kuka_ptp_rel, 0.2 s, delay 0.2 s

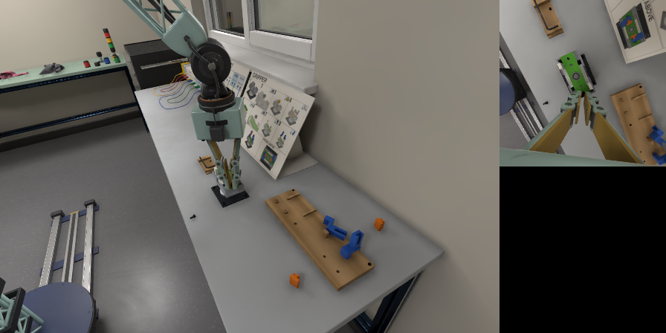R joints 15 54 90 0 35 -74, 870 -223 96, 1 0 -100, 86 -52 1, 8. Torso joints 167. Base. Camera 695 -781 557, 32 75 -58, 89 -45 -8

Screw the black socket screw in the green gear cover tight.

PTP_REL {A1 -0.10, A2 -0.03, A3 0.06, A4 0.32, A5 0.27, A6 17.58}
GRIP(0.0)
